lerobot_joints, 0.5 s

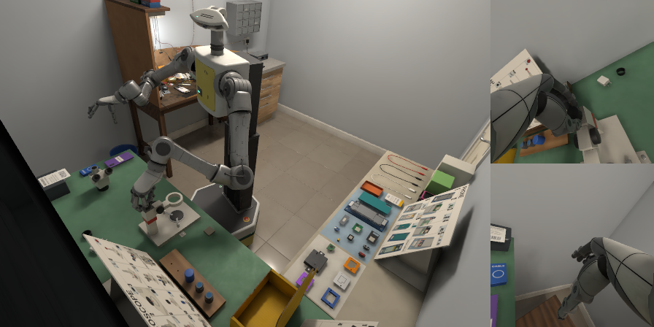R joints 29 54 -49 130 0 -92 91, 603 -278 204, 35 -2 -94, 85 -42 32, 104, tips 9 -10 133, 25 112 135, 6 113 135, -11 113 131. L joints 16 42 -8 122 20 -100 50, 580 422 191, 0 0 -100, -90 -44 0, 26, tips 15 -30 134, 25 -71 135, 7 -73 135, -11 -44 70. Torso joints 791. Base. Camera 674 1176 956, -46 -64 -62, -84 54 7
{"right_j1.pos": 28.7, "right_j2.pos": 54.0, "right_j3.pos": -48.8, "right_j4.pos": 129.5, "right_j5.pos": 0.4, "right_j6.pos": -91.5, "right_j7.pos": 91.4, "right_grip.pos": 100, "right_thumb_x.pos": 8.8, "right_thumb_y.pos": -10.0, "right_thumb_z.pos": 133.1, "right_index_x.pos": 24.9, "right_index_y.pos": 112.3, "right_index_z.pos": 134.9, "right_middle_x.pos": 6.5, "right_middle_y.pos": 112.7, "right_middle_z.pos": 135.3, "right_ring_x.pos": -11.3, "right_ring_y.pos": 113.1, "right_ring_z.pos": 131.3, "left_j1.pos": 15.8, "left_j2.pos": 41.6, "left_j3.pos": -7.8, "left_j4.pos": 121.6, "left_j5.pos": 19.9, "left_j6.pos": -99.6, "left_j7.pos": 50.3, "left_grip.pos": 25, "left_thumb_x.pos": 15.1, "left_thumb_y.pos": -29.8, "left_thumb_z.pos": 134.2, "left_index_x.pos": 25.3, "left_index_y.pos": -71.4, "left_index_z.pos": 134.5, "left_middle_x.pos": 6.8, "left_middle_y.pos": -72.9, "left_middle_z.pos": 135.1, "left_ring_x.pos": -10.6, "left_ring_y.pos": -43.6, "left_ring_z.pos": 70.1, "t1.pos": 790.6, "forward.pos": 0.0, "left.pos": 0.0, "turn_left.pos": 0.0}

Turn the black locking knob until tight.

{"right_j1.pos": 28.7, "right_j2.pos": 54.0, "right_j3.pos": -48.8, "right_j4.pos": 129.3, "right_j5.pos": 0.5, "right_j6.pos": -91.4, "right_j7.pos": 91.4, "right_grip.pos": 100, "right_thumb_x.pos": 8.8, "right_thumb_y.pos": -9.9, "right_thumb_z.pos": 133.1, "right_index_x.pos": 24.9, "right_index_y.pos": 112.2, "right_index_z.pos": 134.9, "right_middle_x.pos": 6.5, "right_middle_y.pos": 112.7, "right_middle_z.pos": 135.4, "right_ring_x.pos": -11.4, "right_ring_y.pos": 113.0, "right_ring_z.pos": 131.4, "left_j1.pos": 12.7, "left_j2.pos": 52.9, "left_j3.pos": -0.9, "left_j4.pos": 116.8, "left_j5.pos": 58.5, "left_j6.pos": -79.1, "left_j7.pos": 3.9, "left_grip.pos": 9, "left_thumb_x.pos": 16.3, "left_thumb_y.pos": -48.7, "left_thumb_z.pos": 127.8, "left_index_x.pos": 24.2, "left_index_y.pos": -62.8, "left_index_z.pos": 132.6, "left_middle_x.pos": 5.9, "left_middle_y.pos": -62.8, "left_middle_z.pos": 130.8, "left_ring_x.pos": -10.6, "left_ring_y.pos": -43.7, "left_ring_z.pos": 64.2, "t1.pos": 790.8, "forward.pos": 0.1, "left.pos": 0.0, "turn_left.pos": 0.0}
